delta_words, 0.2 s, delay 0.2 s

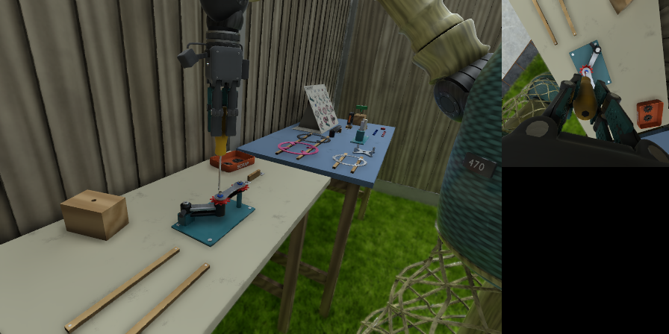R -54 123 526, 0 100 0, -32 0 95, 25. Camera 369, 2 38 93, 100 -6 0

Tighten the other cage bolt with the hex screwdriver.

R left 1 down 1 away 1 ccw 49 close 25
